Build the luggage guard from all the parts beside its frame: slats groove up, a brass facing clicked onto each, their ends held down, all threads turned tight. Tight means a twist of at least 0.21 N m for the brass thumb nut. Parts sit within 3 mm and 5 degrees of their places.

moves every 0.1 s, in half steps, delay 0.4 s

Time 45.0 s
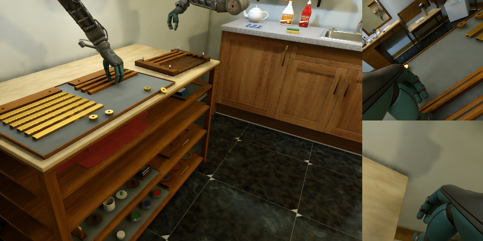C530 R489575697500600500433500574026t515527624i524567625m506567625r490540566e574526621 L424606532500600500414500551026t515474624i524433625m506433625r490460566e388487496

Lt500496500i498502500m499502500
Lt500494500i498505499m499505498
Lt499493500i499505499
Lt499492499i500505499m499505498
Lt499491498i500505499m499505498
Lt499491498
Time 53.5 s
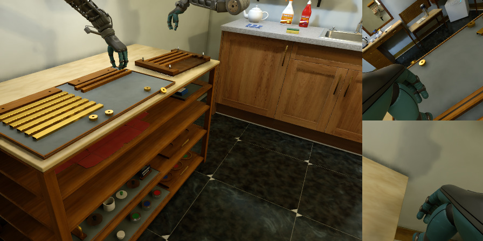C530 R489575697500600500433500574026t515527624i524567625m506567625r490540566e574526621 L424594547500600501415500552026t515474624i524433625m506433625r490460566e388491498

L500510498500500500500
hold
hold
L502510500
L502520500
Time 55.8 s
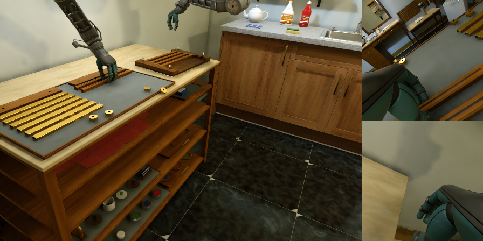C530 R489575697500600500433500574026t515527624i524567625m506567625r490540566e574526621 L415607537500600500414500551017t515472625i522440623m504440623r490460566e389491498

Li500502498
Lt500497499
Li500501499
L500500500
L500488500
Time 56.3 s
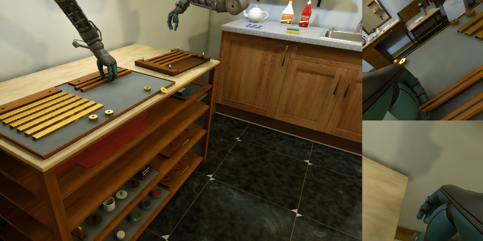C530 R489575697500600500433500574026t515527624i524567625m506567625r490540566e574526621 L415607537500600500414500551015t515473625i521444623m504444621r490460566e389491498

L500470502
L503442506
L514424514
L538434535500502500500
L564458557
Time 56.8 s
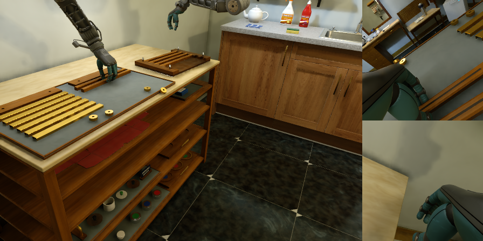C530 R489575697500600500433500574026t515527624i524567625m506567625r490540566e574526621 L415607537500600500414500551015t515474625i521444622m504444621r490460566e388490497

L582482572500502500500
L587494576500502502500
L585498576502502502500
L584500574502504500500
L584500574
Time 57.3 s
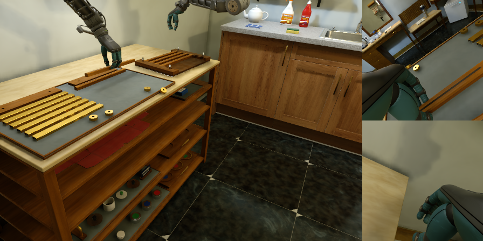C530 R489575697500600500433500574026t515527624i524567625m506567625r490540566e574526621 L422592544500600500415500552015t515474625i521444622m504444621r490460566e386485497

L585500576500502502500
L585500576500502502500
L586500574502502502500
L584498574502502502500
L584498574
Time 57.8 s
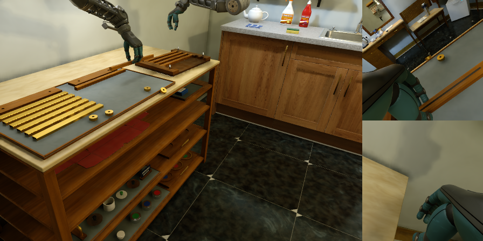C530 R489575697500600500433500574026t515527624i524567625m506567625r490540566e574526621 L444591563499600501416499554015t515474625i521444622m504444621r490460566e395506505

L584500574502504500500
L584500574
L584498574
L584498574500502502500
L584500574
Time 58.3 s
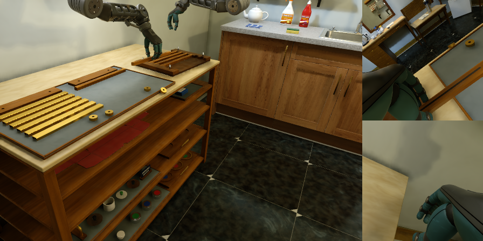C530 R489575697500600500433500574026t515527624i524567625m506567625r490540566e574526621 L466591582498600501417497555015t515474625i521444622m504444621r490460566e409525522

L584500574502504502500
L580508571
L570516562502502500500
L546530537
L519536517
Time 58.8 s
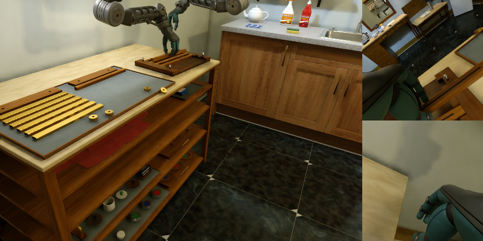C530 R489575697500600500433500574026t515527624i524567625m506567625r490540566e574526621 L488591602497600502418496557015t515474625i521444622m504444621r490460566e425535543

L502528502
hold
hold
hold
L503506495505504505500
